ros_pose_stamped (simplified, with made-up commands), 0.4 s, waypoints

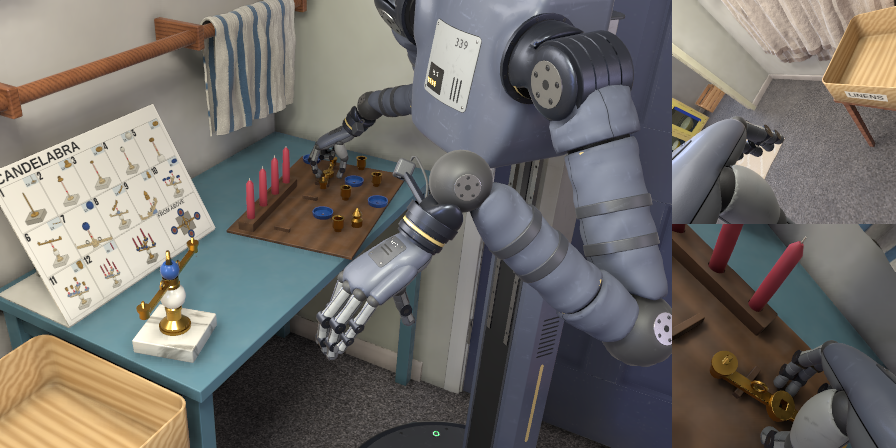R 11 -699 27, 0 0 -100, 83 -56 0, 40, tips 15 19 124, 24 75 125, 6 74 125, -10 40 66, -22 39 60. L 387 278 312, 0 0 -100, -100 0 0, 96, tips 15 12 123, 21 -106 124, 4 -106 125, -13 -107 122, -28 -104 102. Base. Camera 735 935 882, -36 -79 -49, -91 40 3
right_pose: {position: {x: 0.0109, y: -0.6992, z: 0.0268}, orientation: {x: -0.884, y: -0.468, z: 0.001, w: 0.001}}
right_gripper: {position: 0.0402}
right_thumb: {thumb_x: 0.0151, thumb_y: 0.0193, thumb_z: 0.1241}
right_index: {index_x: 0.0241, index_y: 0.0747, index_z: 0.1254}
right_middle: {middle_x: 0.0060, middle_y: 0.0744, middle_z: 0.1254}
right_ring: {ring_x: -0.0099, ring_y: 0.0400, ring_z: 0.0661}
right_little: {little_x: -0.0217, little_y: 0.0392, little_z: 0.0600}
left_pose: {position: {x: 0.3866, y: 0.2783, z: 0.3122}, orientation: {x: 0.707, y: -0.707, z: -0.001, w: 0.001}}
left_gripper: {position: 0.0960}
left_thumb: {thumb_x: 0.0150, thumb_y: 0.0120, thumb_z: 0.1231}
left_index: {index_x: 0.0211, index_y: -0.1057, index_z: 0.1242}
left_middle: {middle_x: 0.0040, middle_y: -0.1062, middle_z: 0.1253}
left_ring: {ring_x: -0.0126, ring_y: -0.1069, ring_z: 0.1215}
left_little: {little_x: -0.0282, little_y: -0.1044, little_z: 0.1022}
base: {forward: 0.0000, left: 0.0000, turn_left: 0.000}

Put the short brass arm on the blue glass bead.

right_pose: {position: {x: 0.0111, y: -0.6992, z: 0.0274}, orientation: {x: -0.884, y: -0.468, z: 0.001, w: 0.001}}
right_gripper: {position: 0.0311}
right_thumb: {thumb_x: 0.0151, thumb_y: 0.0243, thumb_z: 0.1241}
right_index: {index_x: 0.0241, index_y: 0.0697, index_z: 0.1254}
right_middle: {middle_x: 0.0060, middle_y: 0.0694, middle_z: 0.1254}
right_ring: {ring_x: -0.0099, ring_y: 0.0400, ring_z: 0.0662}
right_little: {little_x: -0.0215, little_y: 0.0392, little_z: 0.0601}
left_pose: {position: {x: 0.3867, y: 0.2786, z: 0.3121}, orientation: {x: 0.707, y: -0.707, z: 0.000, w: 0.001}}
